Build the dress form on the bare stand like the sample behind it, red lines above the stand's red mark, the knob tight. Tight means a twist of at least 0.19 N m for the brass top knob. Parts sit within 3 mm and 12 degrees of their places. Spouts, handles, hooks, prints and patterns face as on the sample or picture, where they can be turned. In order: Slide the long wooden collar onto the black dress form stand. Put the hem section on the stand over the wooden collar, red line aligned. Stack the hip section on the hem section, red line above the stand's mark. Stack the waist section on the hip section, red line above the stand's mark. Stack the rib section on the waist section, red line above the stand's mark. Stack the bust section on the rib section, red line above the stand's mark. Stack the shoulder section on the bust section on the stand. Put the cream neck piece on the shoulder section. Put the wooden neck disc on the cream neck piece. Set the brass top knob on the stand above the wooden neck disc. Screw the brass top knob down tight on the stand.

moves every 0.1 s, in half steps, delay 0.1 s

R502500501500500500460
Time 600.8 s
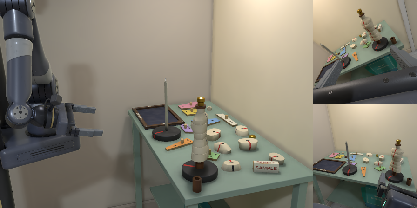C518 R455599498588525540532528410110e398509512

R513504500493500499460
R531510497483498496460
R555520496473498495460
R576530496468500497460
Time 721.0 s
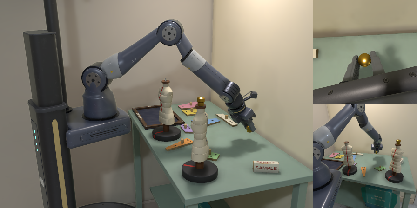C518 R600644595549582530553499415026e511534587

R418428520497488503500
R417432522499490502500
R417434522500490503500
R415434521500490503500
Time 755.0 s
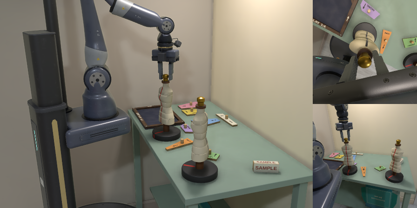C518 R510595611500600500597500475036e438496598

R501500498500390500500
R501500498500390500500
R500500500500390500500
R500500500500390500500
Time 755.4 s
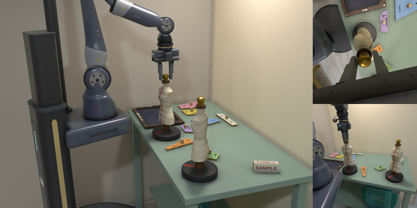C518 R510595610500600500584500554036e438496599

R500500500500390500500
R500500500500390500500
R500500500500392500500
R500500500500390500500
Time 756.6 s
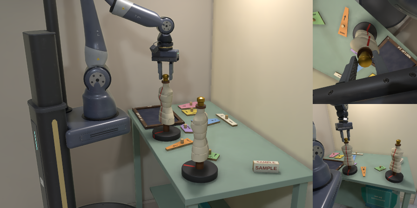C518 R510595611500600499401500511036e438496599

R501500498500390500500
R501500498500390500500
R500500500500390500500
R500500500500390500500
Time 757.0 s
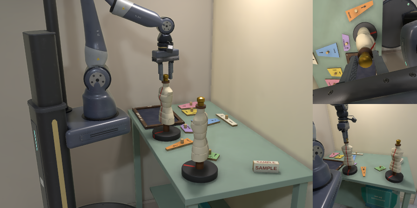C518 R510595610500600500425500434036e438496599

R498500499500390500500
R498498499500398500500
R500498500500434500500
hold
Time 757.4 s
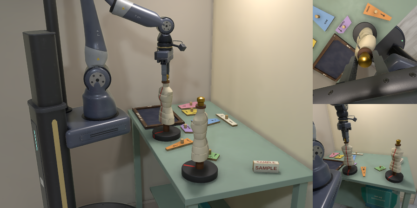C518 R510595610500600500484500401036e438496599

hold
hold
R500500500500500500488
hold
hold
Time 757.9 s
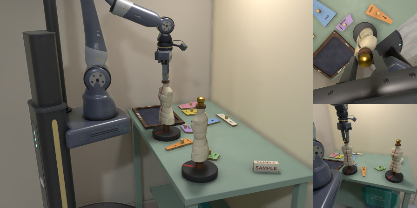C518 R510595611500600499485499401028e438496599

hold
R500500500500526500500
R500500500500568500496
R500500500500598500500
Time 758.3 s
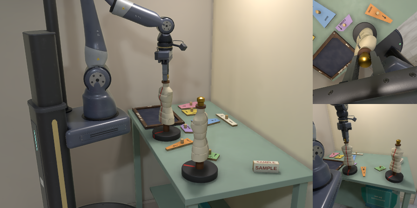C518 R510595610500600499471499404027e438496599

R500500500500608500500
R500500500500610500500
R499500502500610500500
R499500502500612500500
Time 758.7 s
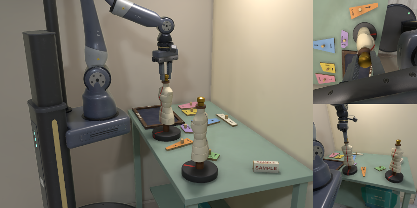C518 R510595610500600499411499454027e438496599

R502500501500612500500
R502500501500610500500
R502500501500608500500
R502500501500610500500
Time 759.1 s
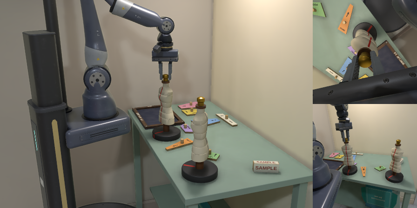C518 R510595610500600499406500533027e438496599

R502500501500612500500
R502500501500612500500
R502500501500610500500
R502500501500610500500
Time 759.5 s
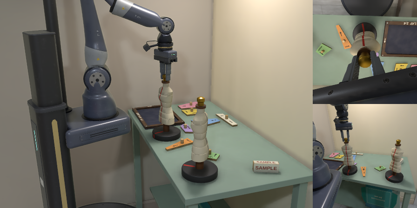C518 R510595610499600500460500592027e438496599

R502500501500610500500
R502500501500612500500
R502500501500610500500
R502500501500610500500
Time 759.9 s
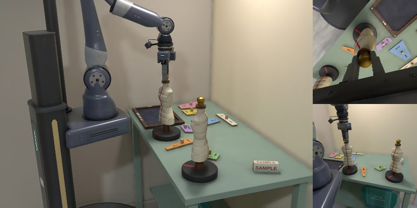C518 R510595610499600500540500592027e438496599

R503500500500610500500
R501500498500610500500
R501500498500610500500
R500500500500586500500
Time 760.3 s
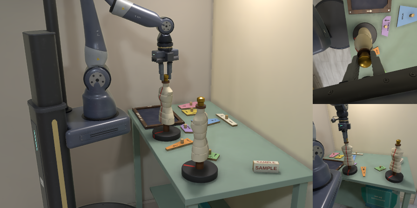C518 R510595611500600500594500533027e438496599

R500500500499542502500
hold
hold
R500500500500500500490
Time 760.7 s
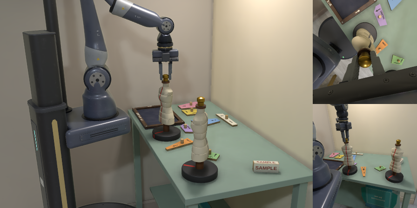C518 R510595611500600500600500505027e438496599

hold
hold
hold
R500500500500502500500
R500506500500514500500
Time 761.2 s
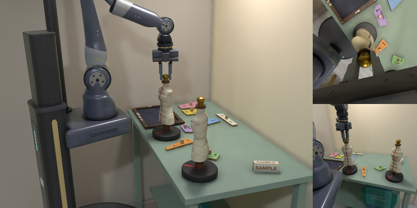C518 R510595611500600500600500505026e438496599

R500510500500530500500
R500510500500550500500
R500510500500566500500
R500510500500562500500
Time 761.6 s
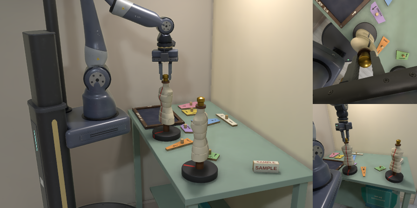C518 R510595611500600500597500477026e438496599

R500510500500550500500
R500510500500528500500
hold
R500510500500502500500
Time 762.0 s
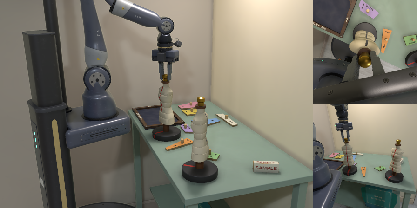C518 R510595611500600500587500450026e438496599

hold
R500510500500506500500
R500510500500532500500
R500510500500560500500
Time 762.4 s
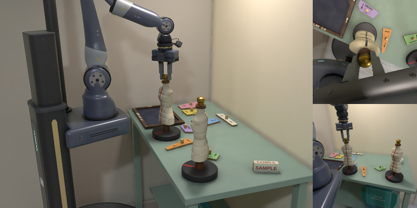C518 R510595611500600500584500446026e438496599

R500510500500562500500
R500510500500550500500
R500510500500528500500
hold
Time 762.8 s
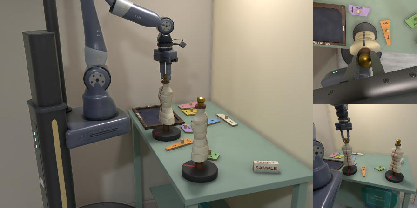C518 R510595610500600500557500418026e438496599

hold
R500510500500514500500
R500510500500528500500
R500510500500532500500
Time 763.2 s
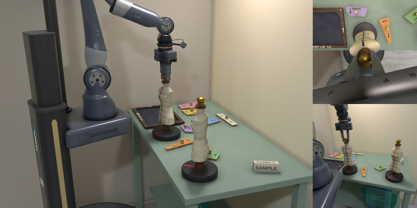C518 R510595610500600500550500414026e438496599

R500510500500530500500
R500510500500518500500
hold
hold
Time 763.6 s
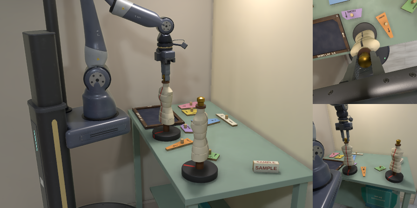C518 R510595610500600500535499406026e438496599

R500510500502502501510
hold
R500508500500500500500
hold
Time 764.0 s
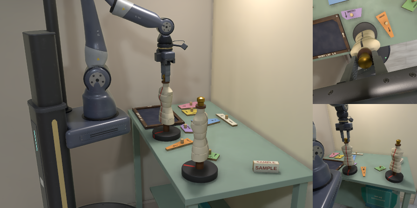C518 R510596611500600500535500406036e439496599

hold
R500494500
R500490500500492500500
R500494500500456500500
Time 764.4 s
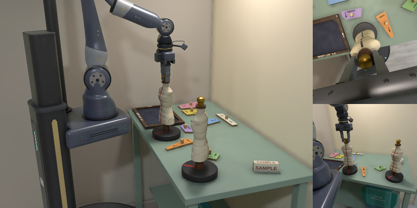C518 R510595611500600500536500407036e438496599

R501498498500414500500
R501500498500396500500
R500500500500392500500
R500500500500390500500
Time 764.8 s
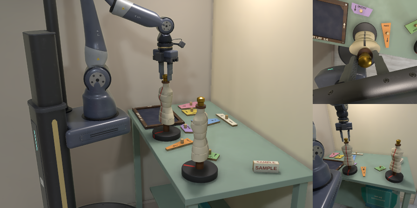C518 R510595611500600500583500445036e438496599

R500500500500392500500
R498500499500392500500
R498500499500390500500
R501500498500390500500
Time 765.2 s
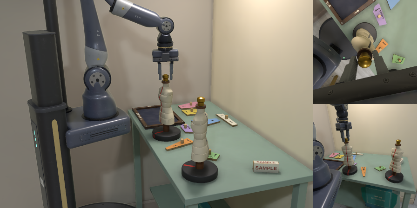C518 R510595611500600500597500523036e438496598

R501500498500392500500
R500500500500390500500
R500500500500390500500
R500500500500390500500
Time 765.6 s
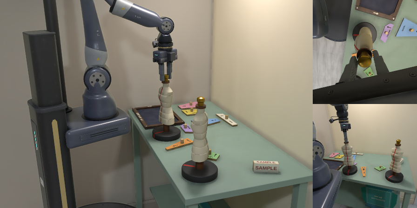C518 R510595611500600500550500586036e438496599

R500500500500390500500
R500500500500392500500
R500500500500392500500
R501500498500390500500
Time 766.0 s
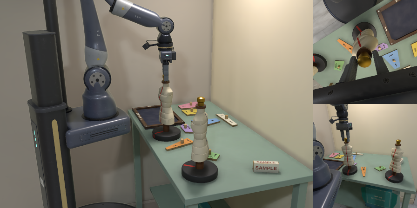C518 R510595611500600500471500596036e438496599

R500500497500398500500
R498500499500436500500
R500500500500476500500
hold
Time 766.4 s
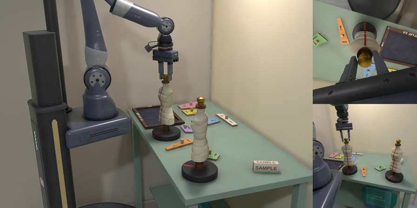C518 R510595611500600500423500564036e438496599

hold
R500500500500502500464
hold
hold
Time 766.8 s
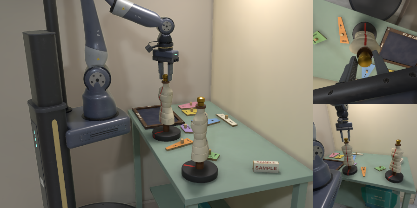C518 R510595611500600500423500564029e438496599

hold
R498500499500502500500
R498504499500514500500
R498508499500530500500
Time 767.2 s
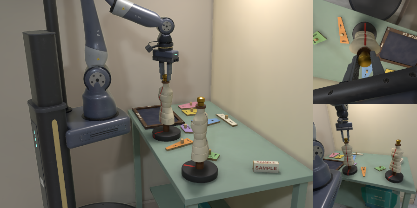C518 R510595611500600500424500565026e438496599

R498508499500552500500
R498508499500568500500
R498508499500566500500
R498508499499552502500
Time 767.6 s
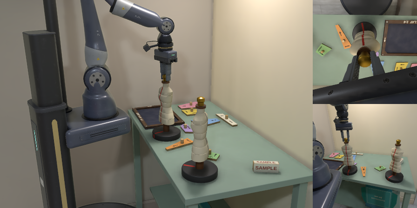C518 R510595611500600500455500589026e438496599

R498508499499530502500
hold
hold
R498508499500546500500
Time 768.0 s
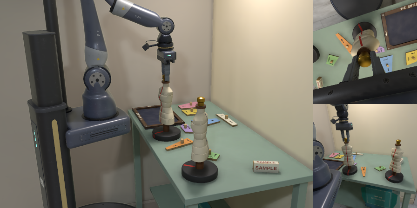C518 R510595611500600500471500596026e438496599

R498508499500586500500
R497508500499582502500
R499508502499562502500
R499508502500536500500
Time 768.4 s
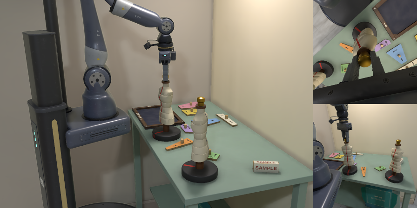C518 R510595610500600500520500598026e438496599

hold
hold
R499508502499546502500
R499508502499586502500
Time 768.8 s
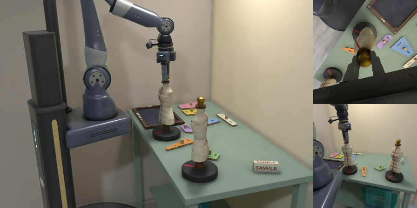C518 R510595610500600500533500595026e438496599

R499508502500586500500
R499508502502562501500
R499508502502534501500
hold
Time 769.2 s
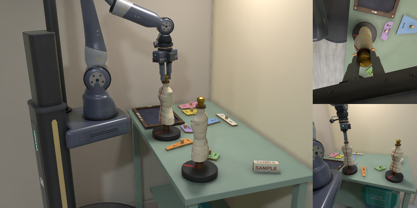C518 R510595610500600500576500565026e438496599

hold
R499508502500524500500
R499508502500542500500
R499508502502546501500
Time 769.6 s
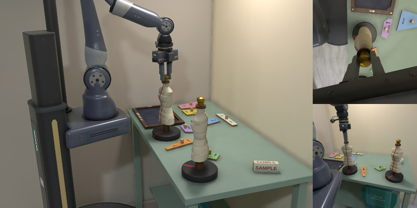C518 R510595610500600500584500555026e438496599

R500508503502538501500
R500508503502524501500
hold
hold
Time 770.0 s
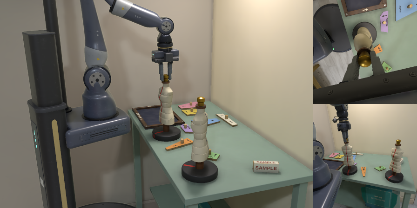C518 R510595610500600500593500536026e438496599

R500508503500546500500
R500508503502586501500
R500508503502586501500
R500508503502562501500
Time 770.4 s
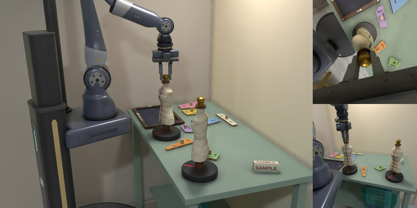C518 R510595610500600500600500499026e438496599

R500508503500536500500
hold
hold
R500508503502504501500
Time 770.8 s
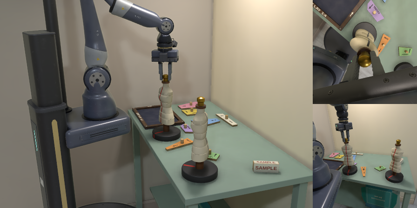C518 R510595610500600500598500478026e438496599

hold
hold
R500508503502546501500
R500508503502586501500
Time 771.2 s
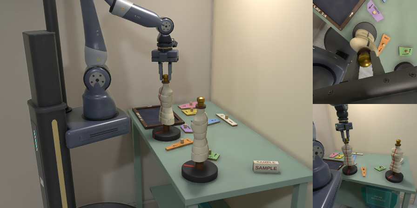C518 R510595610500600500597500474026e438496599

R502508501502586501500
R502508501502564501500
R502508501500536500500
hold
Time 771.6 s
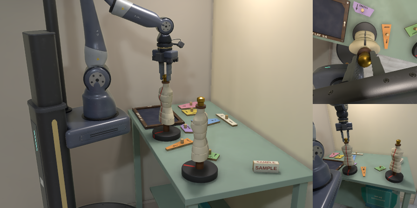C518 R510595610500600500570499429026e438496599

hold
hold
R502504501502504501534
R502496501
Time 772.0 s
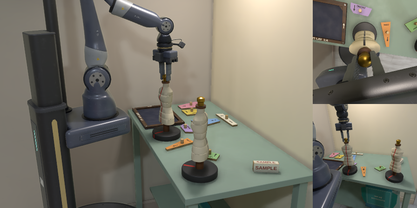C518 R510595610500600500569500427027e438496599

R500480500500502500500
R493464499
R470456493
R445454485
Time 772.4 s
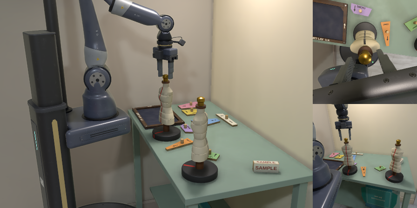C518 R509590610500600500568500426060e432496598

R421466479
R413482480
R430492484
R455496489
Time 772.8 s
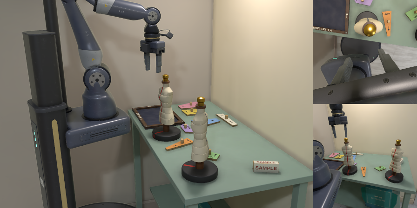C518 R492584606501600500567500426060e412500595

R479500493
hold
hold
hold
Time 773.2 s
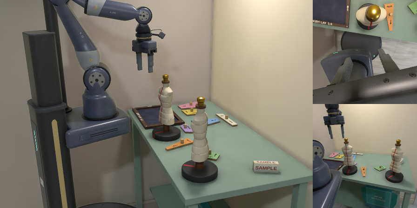C518 R488584605500600500568500426060e409501595

hold
hold
hold
hold
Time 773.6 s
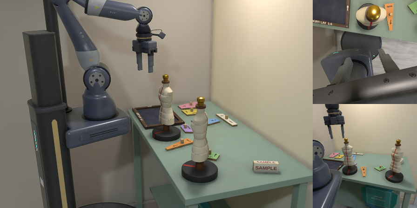C518 R488584605500600500568500426060e409501595

R500500500
hold
hold
hold
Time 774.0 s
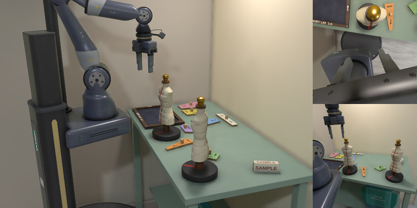C518 R488584605500600500568500426060e409501595

done
